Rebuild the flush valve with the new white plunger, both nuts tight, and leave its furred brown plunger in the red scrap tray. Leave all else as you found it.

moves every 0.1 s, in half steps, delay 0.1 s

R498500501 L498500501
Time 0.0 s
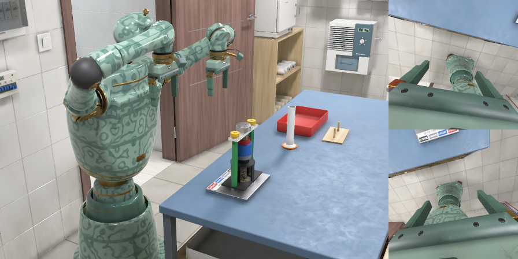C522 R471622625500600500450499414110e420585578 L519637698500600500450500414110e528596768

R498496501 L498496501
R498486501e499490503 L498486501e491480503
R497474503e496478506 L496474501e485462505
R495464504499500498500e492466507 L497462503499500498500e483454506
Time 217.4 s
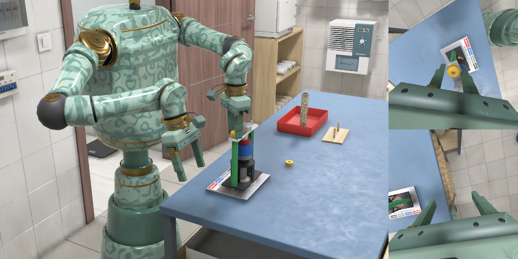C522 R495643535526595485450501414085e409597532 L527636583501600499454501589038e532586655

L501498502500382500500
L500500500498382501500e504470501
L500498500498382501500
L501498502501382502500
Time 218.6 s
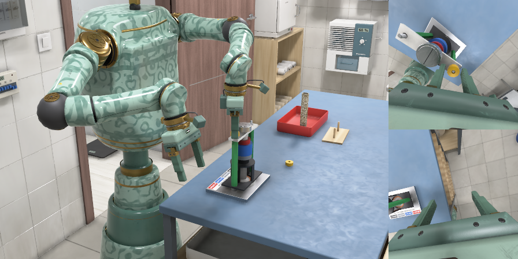C522 R495643535526595485450501414085e409597531 L527636583500600500500500400038e532570654

hold
hold
L499498503500500500500
hold
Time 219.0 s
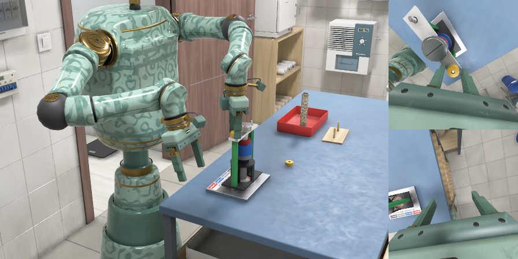C522 R495643535526595485450501414085e409597531 L528636583500600501520500402038e531568653

hold
L500500500
hold
L500498500500528500462
L498498501500574500500e503510503
L500500500500606500500
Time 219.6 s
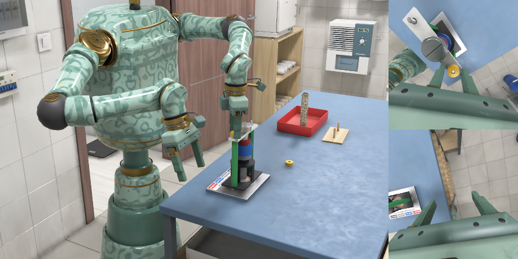C522 R495643535526595485450501414085e409597531 L527636583500600501513501401027e531568653

L500500500500618500500
L500500500500618500500
L500500500500618500500
L500500500500618500500
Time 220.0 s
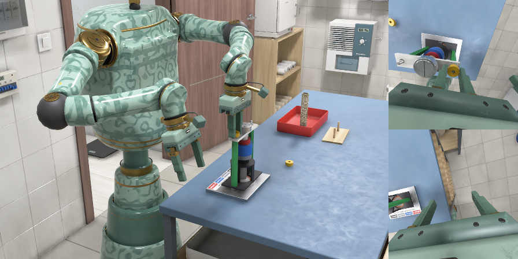C522 R495643535526595485450501414085e409597532 L527636583501600500435501424027e532573654

L500500500500620500500
L500500500500620500500
L500500500500618500500
L500500500500618500500
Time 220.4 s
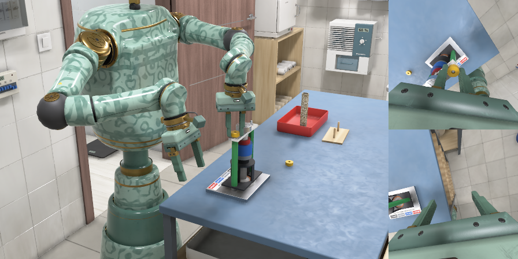C522 R495643535526595485450501414085e409597532 L528636583501600500400501503027e533579655

L500500500500618500500
L500500500500618500500
L500500500500618500500e497514499
L500500500499618498500
